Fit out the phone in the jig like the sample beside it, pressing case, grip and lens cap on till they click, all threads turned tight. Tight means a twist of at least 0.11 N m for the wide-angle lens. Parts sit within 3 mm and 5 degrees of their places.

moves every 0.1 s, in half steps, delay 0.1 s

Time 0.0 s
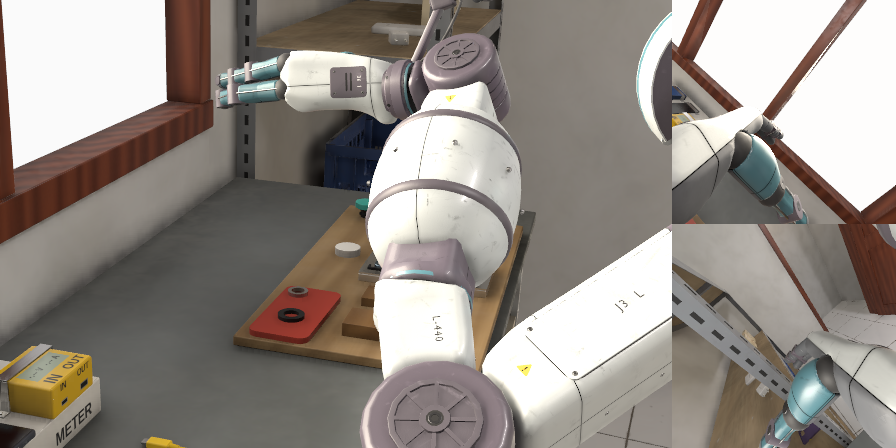C519 R549537675442539571580510560119t521486652i530630654m506630655e651470654 L486560546455532583589509545119t521513652i530370654m506370654e525605415

hold
R500496500e499490493 L501496502e506520513
R502486499e500468482 L501484502e519554542
R502470499e500448472 L502470499e529568564
R502458499e502436470 L502458499e536560572
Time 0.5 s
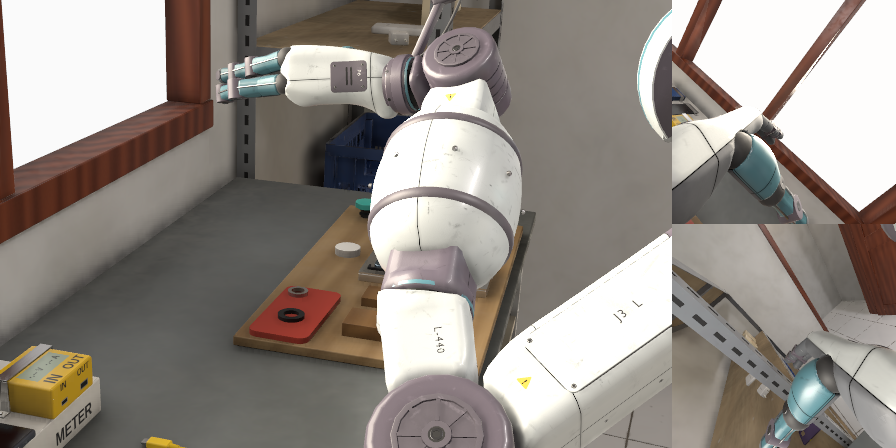C519 R549535674442539571580510560119t521486652i530630654m506630655e651467653 L486558546455532583589508544119t521513652i530370654m506370654e526609419

R503448500e504432471 L502448499e535544577
R501444502e507432471 L500444500e532530580
R500496500e509510508 L494500499500500500500
R503496497e515518519 L496494498
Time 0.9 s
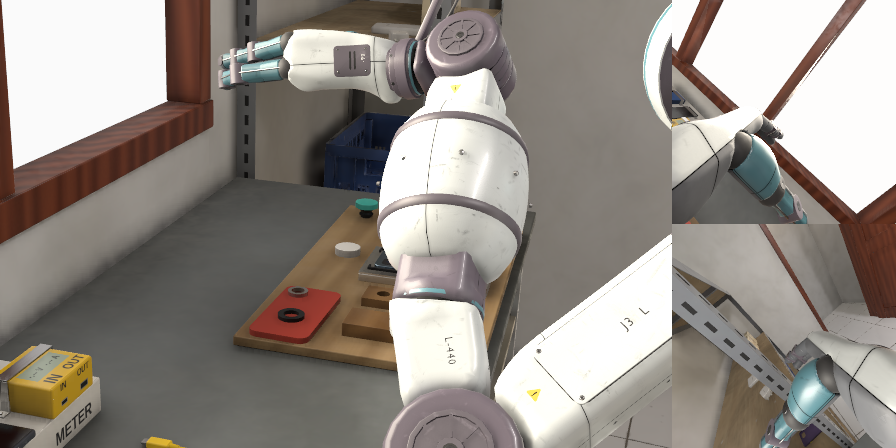C519 R549531675442540571580509560119t521486652i530630654m506630655e650458647 L487554545455532583589509545119t521514652i530370654m506370654e530616427

L497496500
hold
hold
Le498492494
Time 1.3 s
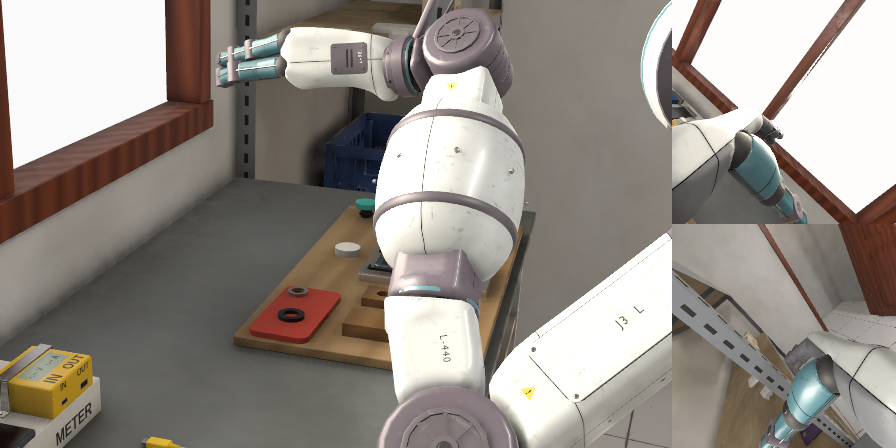C519 R549531674442539571580510560119t521486652i530630654m506630655e651460649 L486554545455532583589509544119t521514652i530370654m506370654e529615427

Le491468476
Le484446461
Le482436456
Le483434457
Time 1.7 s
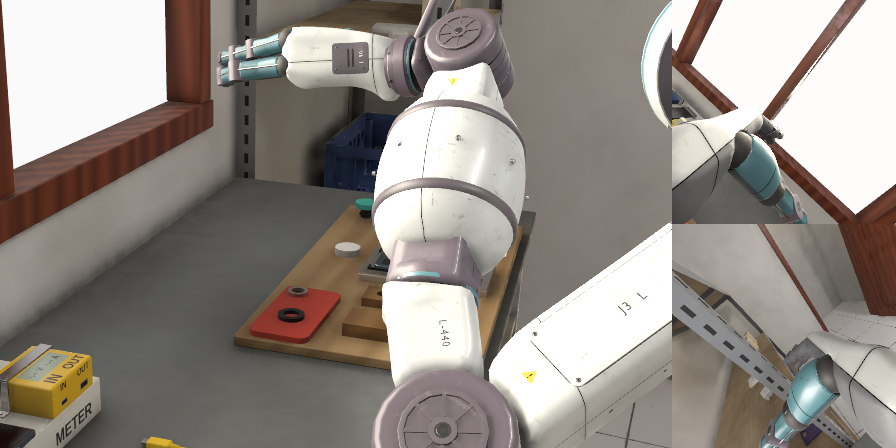C519 R549531674442539571580510560119t521486652i530630654m506630655e651460649 L486554546455532583589509545119t521514652i530370654m506370654e528609422

L500498500e485434460
Le491452474
hold
hold
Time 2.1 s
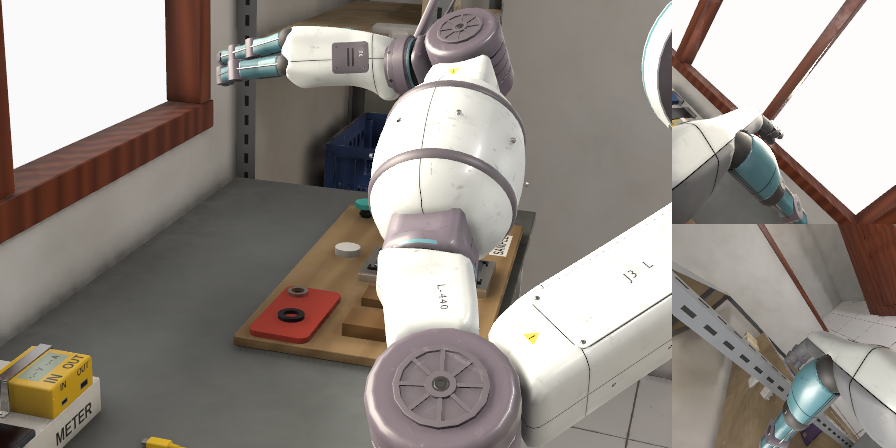C519 R549531674442539571580510560119t521486652i530630654m506630655e651460649 L486553545455532583589509545119t521514652i530370654m506370654e525597415

hold
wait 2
Li499500500m500504500
Li497500500m500529496
Li494500500m501561476
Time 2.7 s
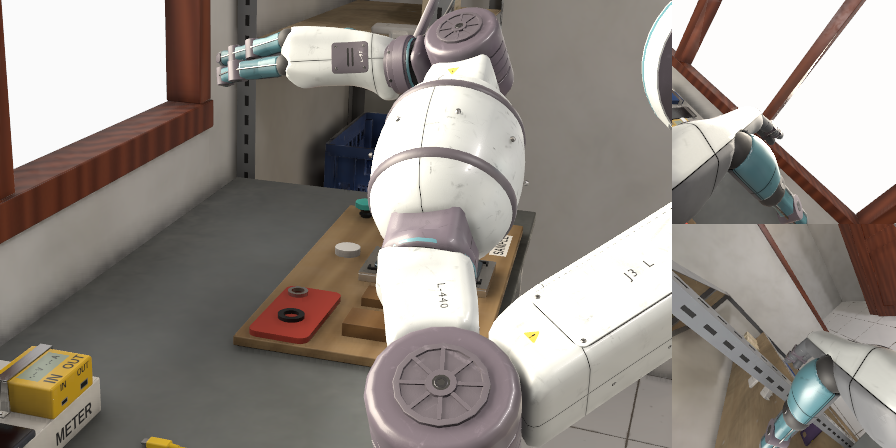C519 R549531674442539571580510560119t521486652i530630654m506630655e651460649 L486554545455532583589509544119t521514652i529370654m506380654e525597415

Li493500499m502563452
Lm502540449
Lm502515469
hold
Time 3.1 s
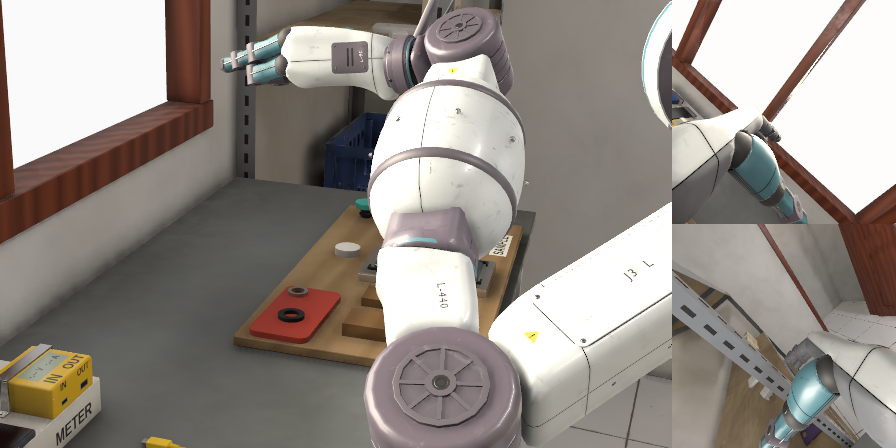C519 R549531674442539571580510560119t521486652i530630654m506630655e651460649 L486554545455532583589509544085t521514652i522374654m508443603e525597415

Lm500502493
L500502500t500499500i500501500
L502516496487502500500t500496501i500505500
L502534493472504500500t500493501i500507500
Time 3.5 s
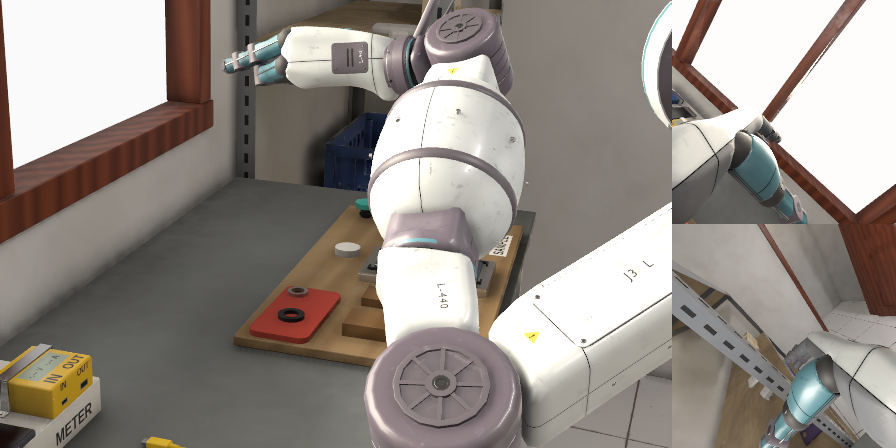C519 R549531674442539571580510560119t521486652i530630654m506630655e651460649 L487555545456535583589510544079t522512652i522380656m508446593e525596414

L504548492458508499500t500491501i500506499e494458474
L504554492450512499500t500490500i500506498e493446475
L502556490446514500500t499489500i499507499e493446475
L502556490446518500500t499489500i499508500e495450478
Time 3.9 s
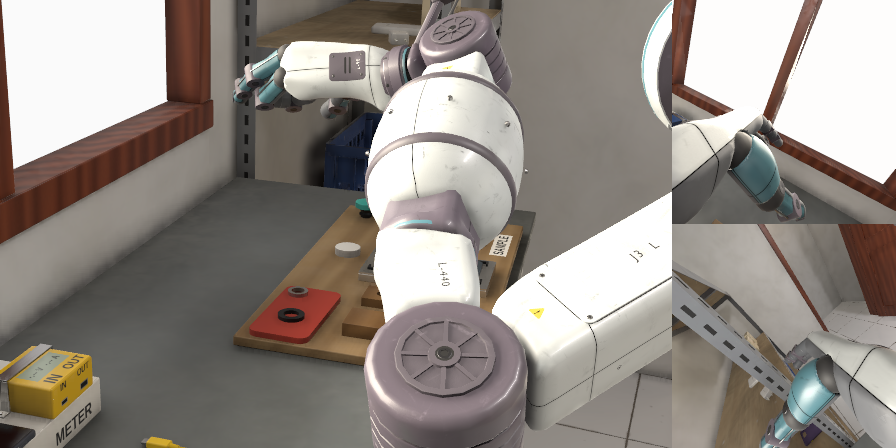C519 R549531674442539571580510560119t521486652i530630654m506630655e651460649 L487565543460557572592521534065t522501653i522388655m508446593e524590410

L502556490447522502500t500489500i500510496e498456476
L502558490450526502500t501491498i501510490e503460475
L502562490455532506500t501490491i502510485e514472463
L504564489462538510500t502489484i503509485e528484452
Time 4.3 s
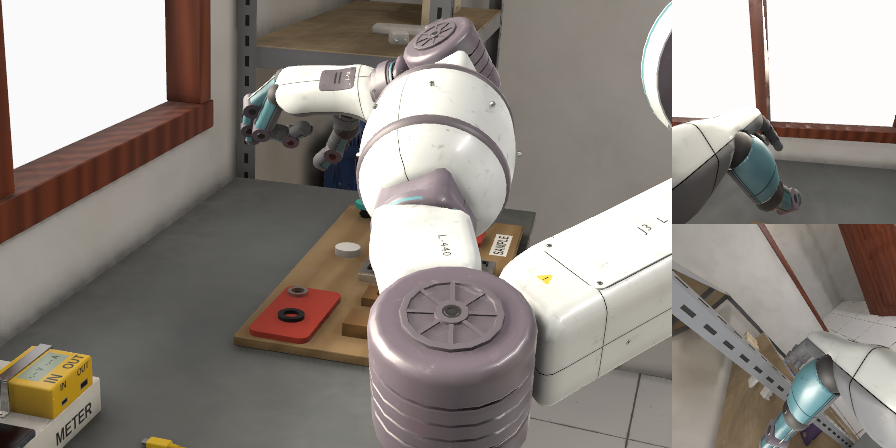C519 R549531674442539571580510560119t521486652i530630654m506630655e651460649 L488578541469580552595531508044t522488652i522402647m508446593e524581405

L504566486469544515500t502491483i502504492e540494439
L503566485475546520500t501495490i501503496e549498434
L503564485481548521500t500495495i500503499e552496434
L504558486482550520500t500495500i500504499m500500499
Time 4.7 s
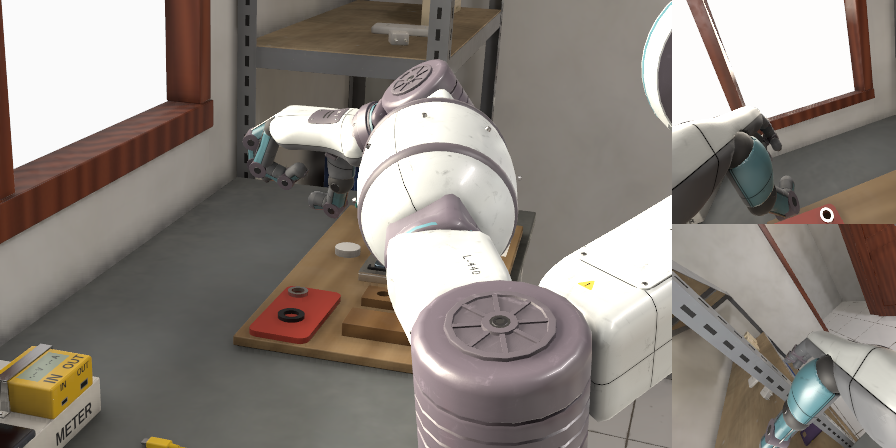C519 R549531674442539571580510560119t521486652i530630654m506630655e651460649 L489593537473587542587540472029t524477635i525409635m508446593e531579395

L504554489480550516500t500502501i500501500m501500500
L502548493479550515500t500500499
L501544494476550512500t500496499i501506498m500500499
L502538496472548507500t501484496i503516494m500500496e491434492
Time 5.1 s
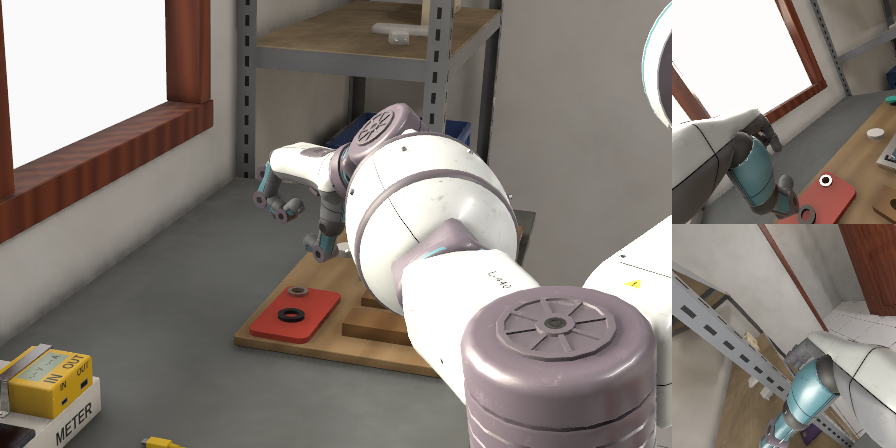C519 R549531674442539571580510560119t521486652i530630654m506630655e652460649 L490604535477590537566542438026t524475634i525411635m509446593e538575385

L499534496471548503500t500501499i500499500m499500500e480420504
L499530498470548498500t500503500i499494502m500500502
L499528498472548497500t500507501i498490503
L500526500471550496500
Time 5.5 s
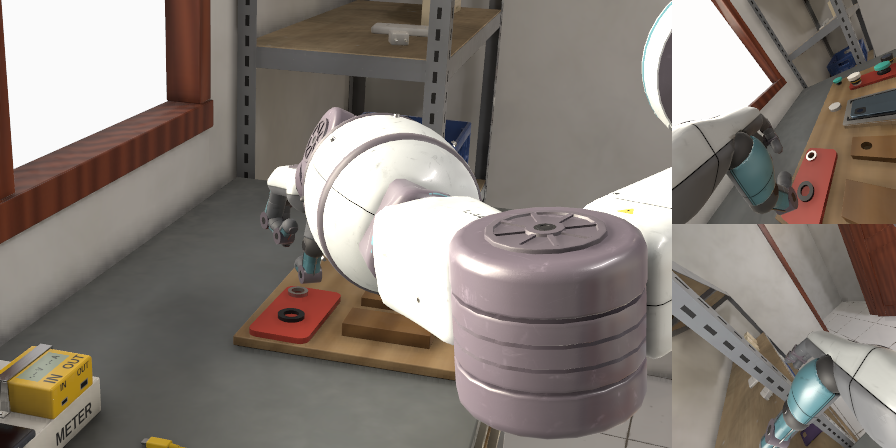C519 R549531674442539571580510560119t521486652i530630654m506630655e651460649 L491612534486597522535526410023t524472633i525412635m509446593e533558387

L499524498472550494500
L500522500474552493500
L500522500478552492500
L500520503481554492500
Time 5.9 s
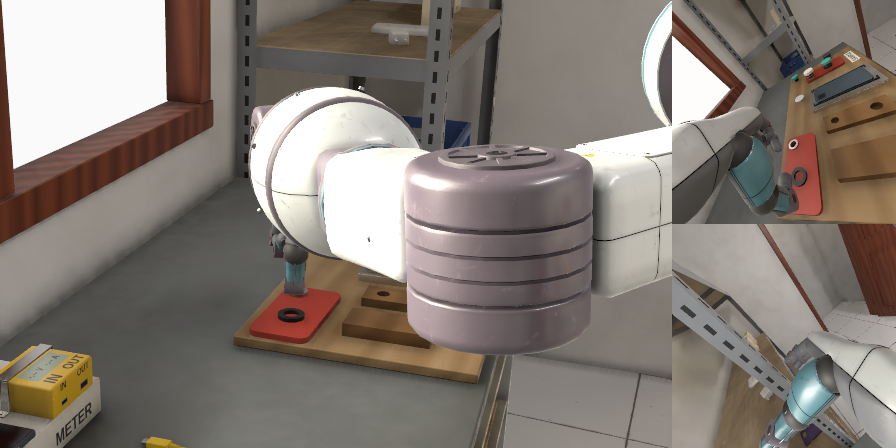C519 R549531674442539571580510560119t521486652i530630654m506630655e651460649 L491617533494599509504509401025t524473633i525411635m509446593e528552393

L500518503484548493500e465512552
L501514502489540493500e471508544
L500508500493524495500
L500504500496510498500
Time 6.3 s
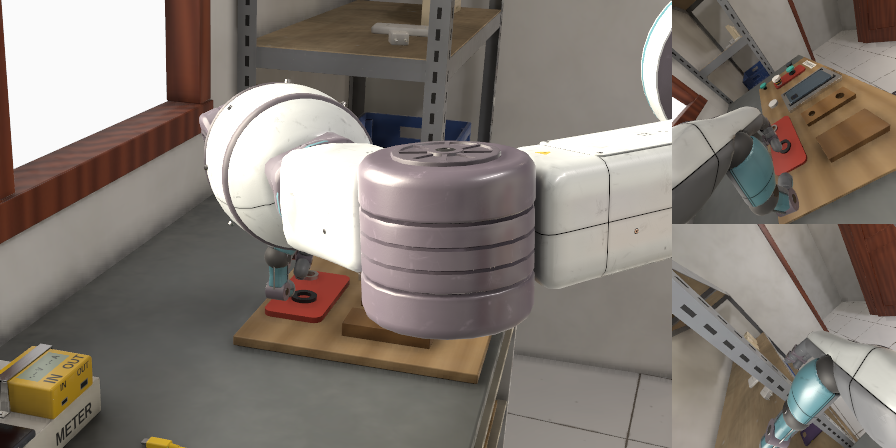C519 R549531674442539571580510560119t521486652i530630654m506630655e651460649 L491620532500600501473501404025t524473633i525411635m509446593e521555403

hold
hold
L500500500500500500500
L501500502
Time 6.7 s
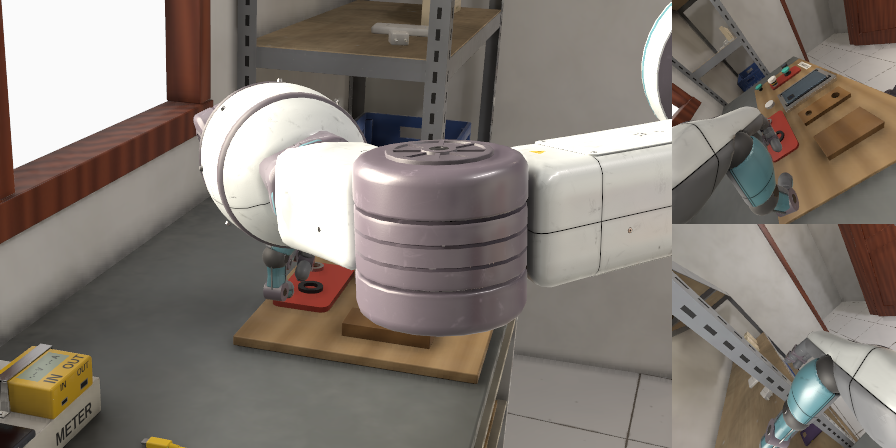C519 R549531674442539571580510560119t521486652i530630654m506630655e652460649 L491621532500600500471500404025t524473633i525411635m509446593e520555404

L505496519
L510492541
L516492570500498500500e472494551
L521500589e465490568
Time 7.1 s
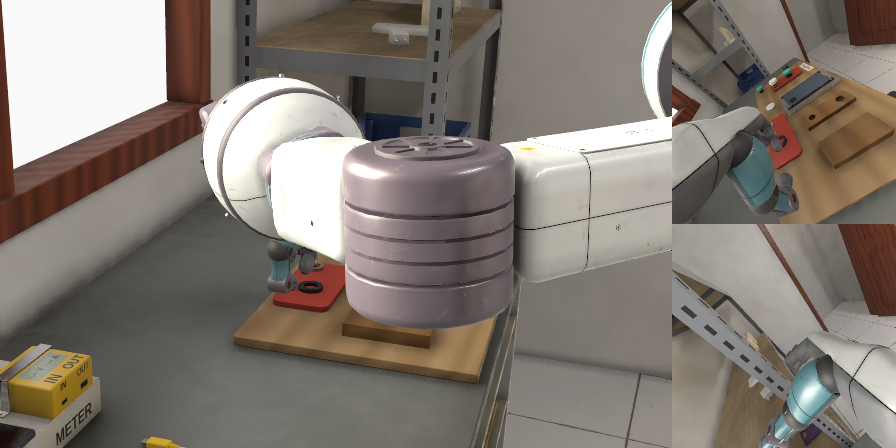C519 R549530674442539571580510560119t521486652i530630654m506630655e651460649 L493619540500600500472500404025t524473633i525411635m509446593e517554410

L520508584500498500500
L516516564
L509510534
L505506512
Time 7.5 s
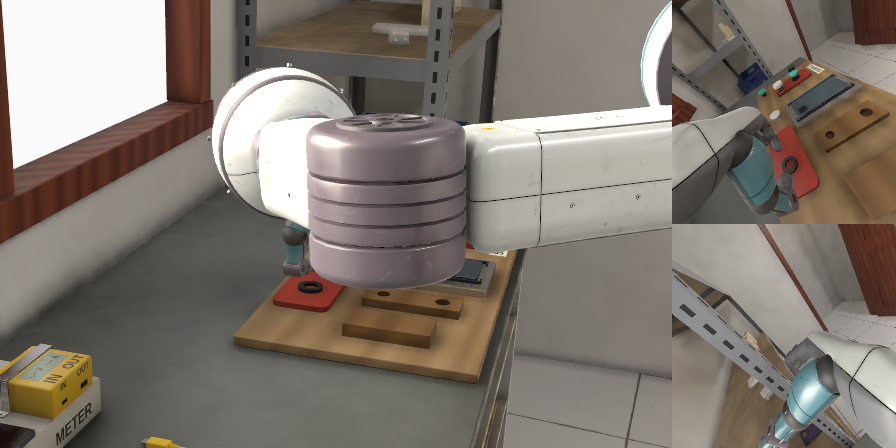C519 R549531675442539571580510560119t521486652i530630654m506630655e651460649 L496622554500600499472499404025t524473633i525411635m509446593e511554421

hold
hold
hold
L501504502
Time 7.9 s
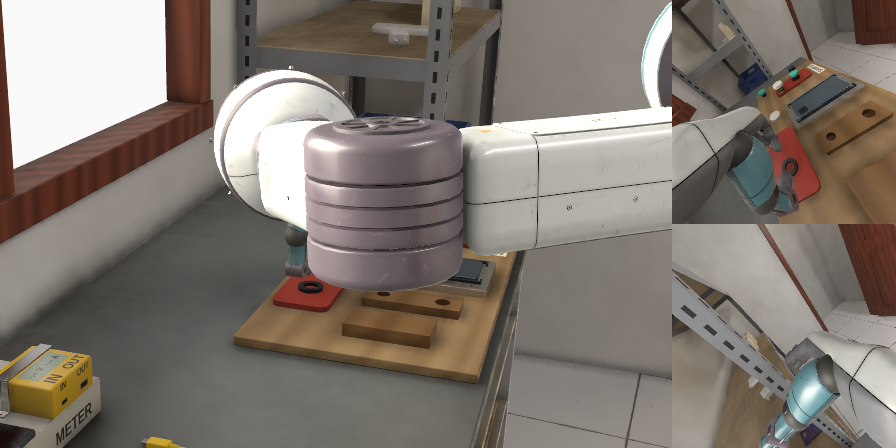C519 R549531674442539571580510560119t521486652i530630654m506630655e652460649 L496622554500600500472500404025t524473633i525411635m509446593e511555421

L500508503500498500500
L500510503
L501510504
L501510504
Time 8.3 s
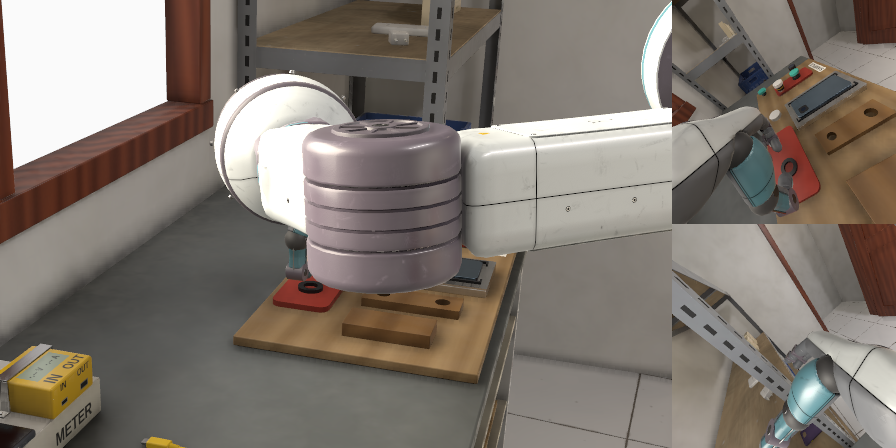C519 R549531674442539571580510560119t521486652i530630654m506630655e652460649 L496623555500600500473500404025t524473633i525411635m509446593e511555422

L501510504
L500510503
L501512504e498498504
L500510503
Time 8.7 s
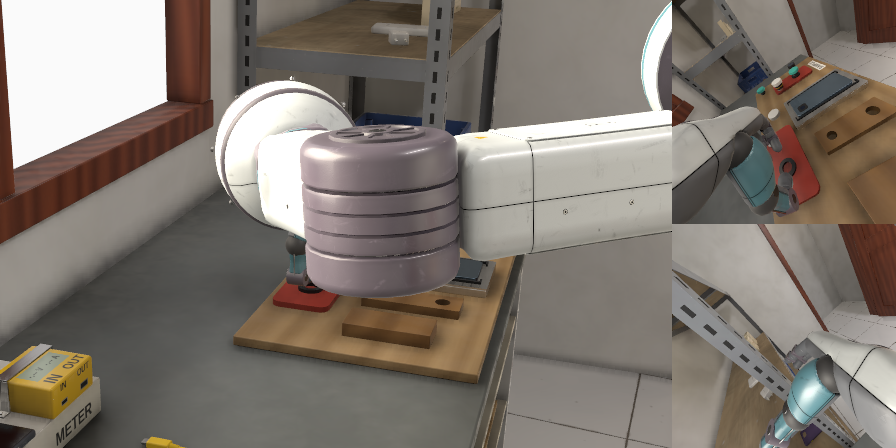C519 R549531674442539571580510560119t521486652i530630654m506630655e652460649 L496625555500600500473500404025t524473633i525411635m509446593e511557423

L501510502
L500510500
L500510500
L498510501
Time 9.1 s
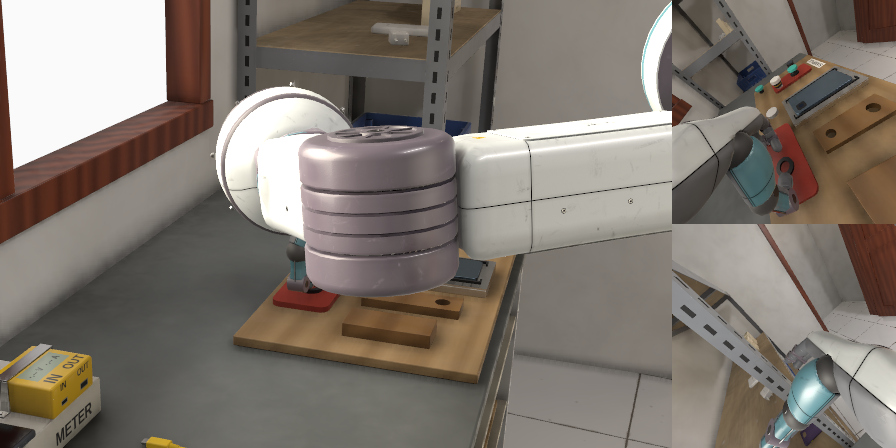C519 R549531674442539571580510560119t521486652i530630654m506630655e652460649 L497628556500600500473500404025t524473633i525411635m509446593e511557423

L500510500
L500510500
L500508500
L500506500
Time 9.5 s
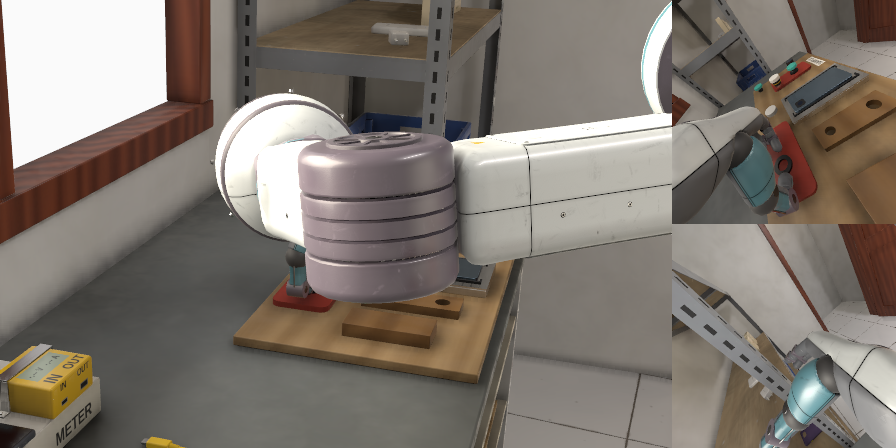C519 R549531674442539571580510560119t521486652i530630654m506630655e652460649 L497630556500600500473500404025t524473633i525411635m509446593e511558423

L500506500
L500506500
L500508500
L500500500i500500501
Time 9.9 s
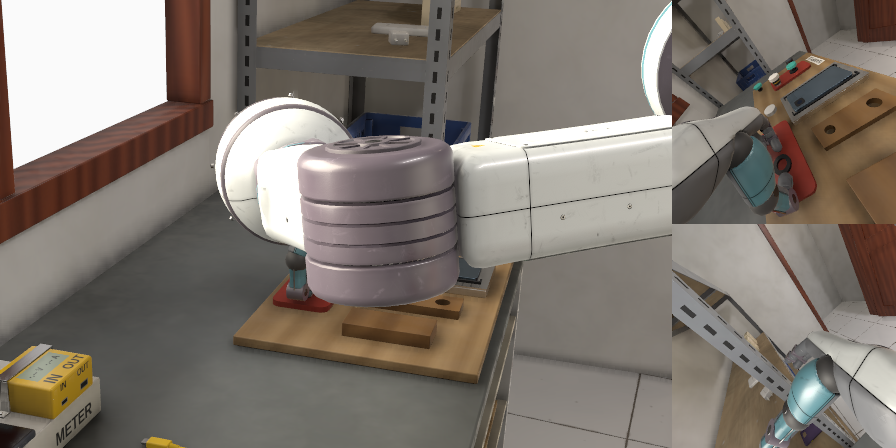C519 R549531674442539571580510560119t521486652i530630654m506630655e652460649 L497631556500600500473500404024t524473633i525411634m509446593e511559423

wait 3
Li500499501
hold
Lt500499500i500501501
Lt500495500i500504500
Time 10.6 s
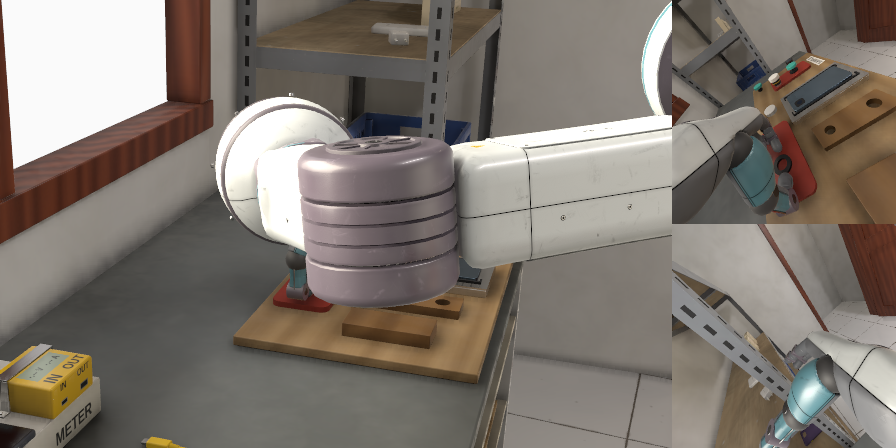C519 R549531674442539571580510560119t521486652i530630654m506630655e652460649 L497630556500600500473500404024t524473633i525411635m509446593e511559423

Li501505500
Lt500496500i501505500
Lt500498500i501505500
Lt499500500i500505500
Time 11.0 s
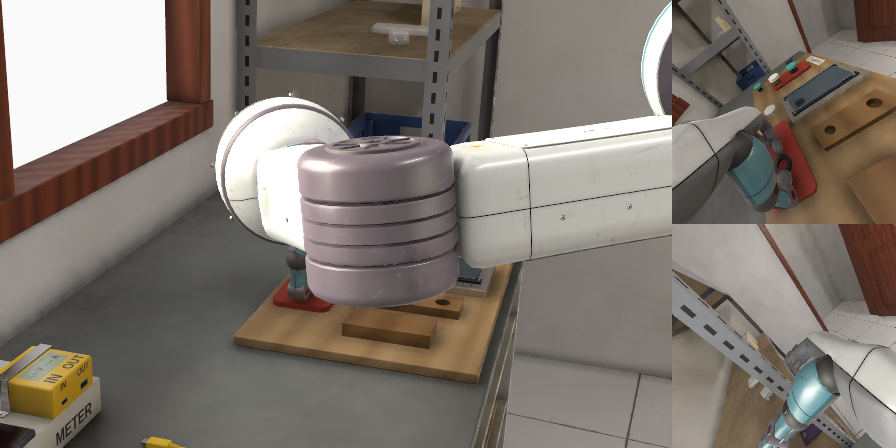C519 R549531674442539571580510560119t521486652i530630654m506630655e652460649 L497630556500600500473500404017t524468633i526417635m509446593e511559423

Lt500503500i500505500
Li500502500
L499502498t500499499m500500499
Lt500496499i500501499m500500496
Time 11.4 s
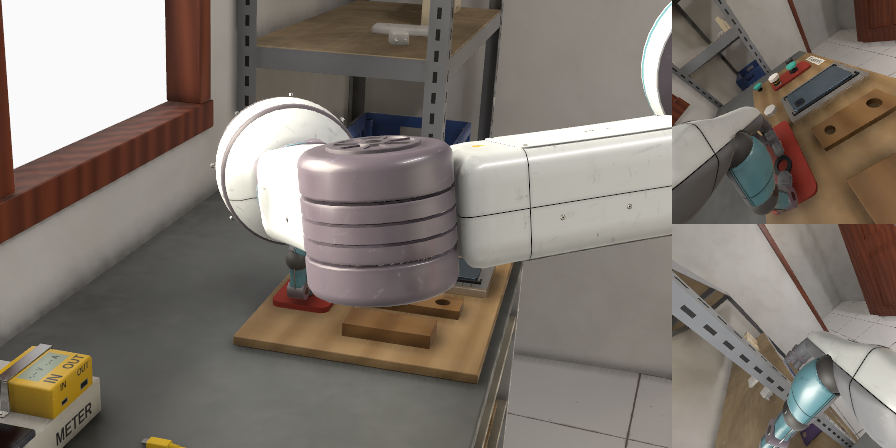C519 R549531674442539571580510560119t521486652i530630654m506630655e652460649 L497630556500600500473500404017t524470633i526421635m509446593e511559424

hold
L500502500t500496499i500503499m500500496
Li501505498m500500496
Lt500497499m500500496
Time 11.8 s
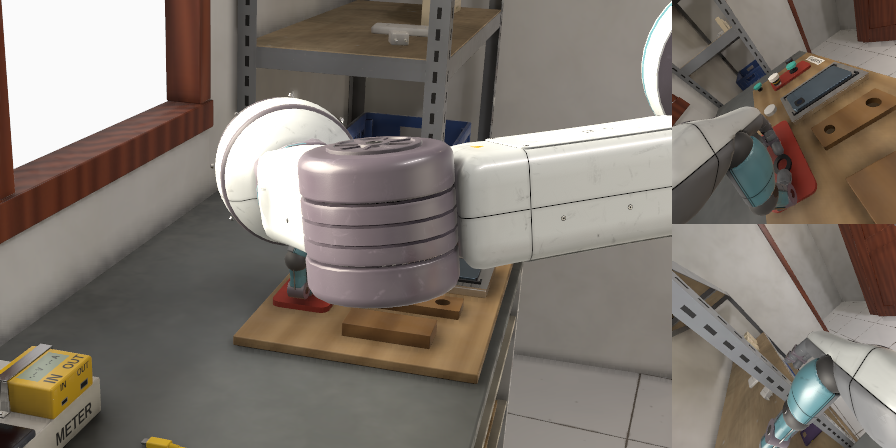C519 R549531674442539571580510560119t521486652i530630654m506630655e652460649 L496630556500600500473500404015t524467633i526419635m509446588e511559423

Lt500496499i501506498m500500496
hold
Lt500496498m500500496
L500500500
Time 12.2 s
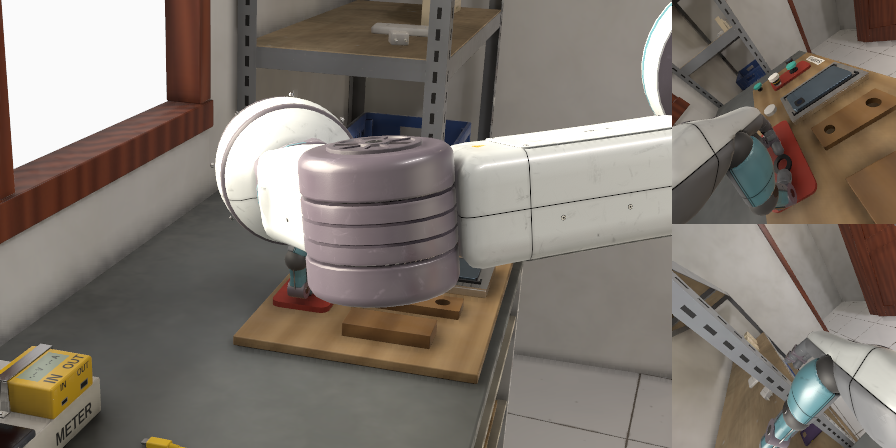C519 R549531674442539571580510560119t521486652i530630654m506630655e652460649 L496630556500600500473500404015t524467633i526419635m509446583e511559423

L500492500m500500496
L500484500t500497499m500499497
L505476503500490500500t500499499i501504498
L512476505500476500500m500499501
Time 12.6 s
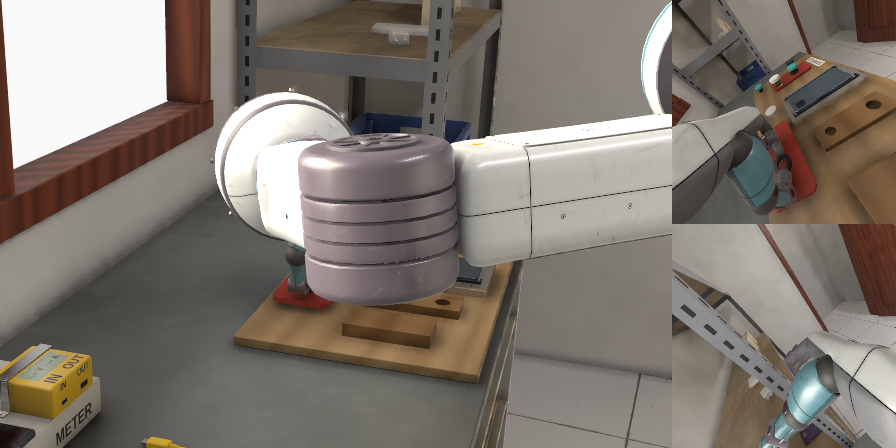C519 R549531674442539571580510560119t521486652i530630654m506630655e652460649 L496628556500600500474500403015t524467634i526419636m509445579e511558423

L526476510500462500500m500500503
L537476514500454500500i501505498e502448493
L549480519500450500500t500498499m500500501e500464497
L556484521501450502500t500497499i501506498m500500499e498486504
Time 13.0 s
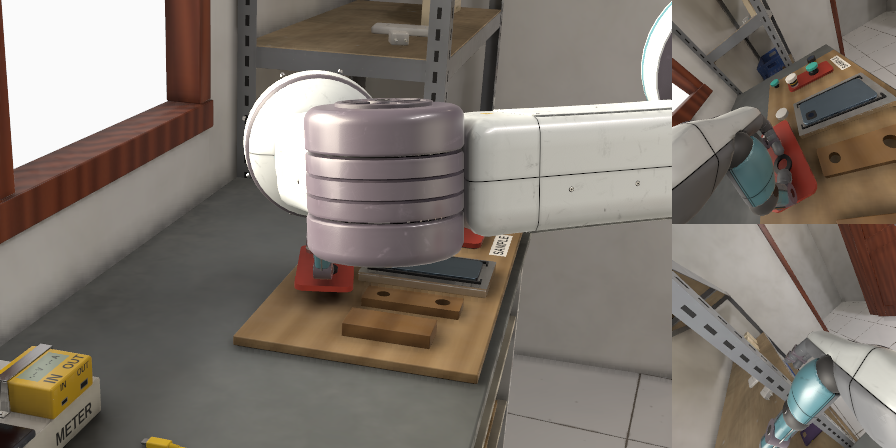C519 R549531674442539571580510560119t521486652i530630654m506630655e652460649 L502623558500600499502499400015t524467634i526419635m509445582e511551421

L562488525501448502500m500500498
L568490527500446500500t500496498i501507498m500500498
L574492530502444499500
L578496532500442500500m500500499
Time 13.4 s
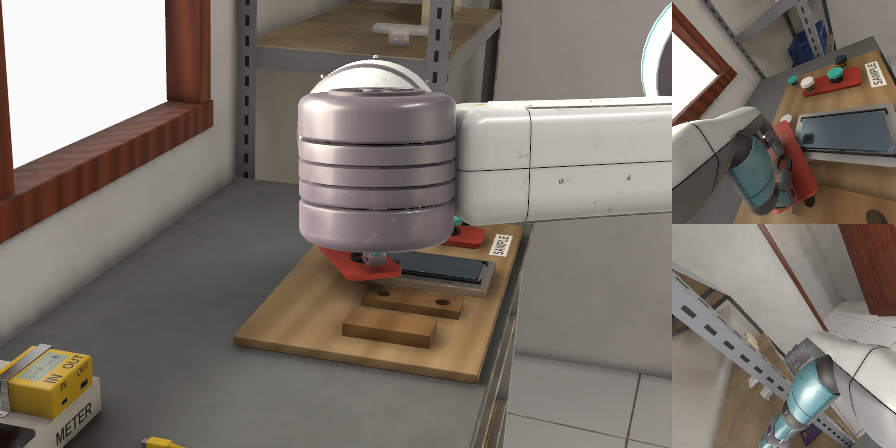C519 R549531674442539571580510560119t521486652i530630654m506630655e652460649 L516621563500600499539499408015t524467634i526420636m509445580e510549425

L579498533501440502500
L581502532501438502500e473526612
L575506529500438500500e477524627
L567510528497440500500e483530633
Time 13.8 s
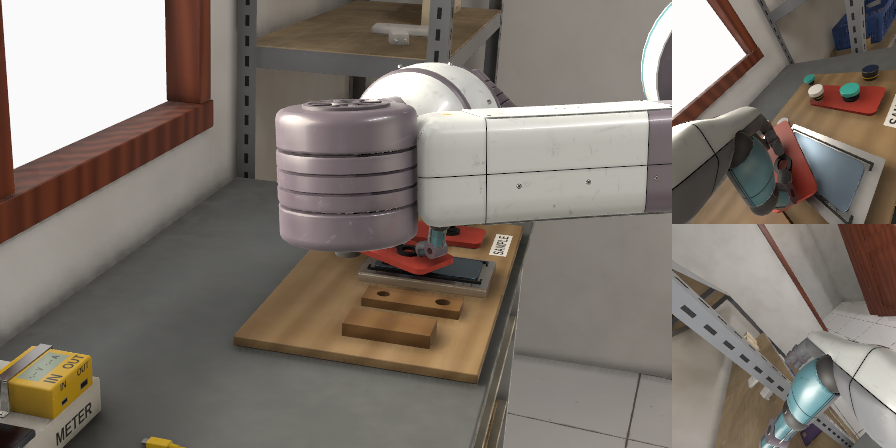C519 R549531674442539571580510560119t521486652i530630654m506630655e652460649 L533620570501600501577500437015t524467634i526420636m509445579e504557448

L557514523497442500500e493534633
L544516516498448501500e499532612
L529514510498458501500
L515510506496474501500
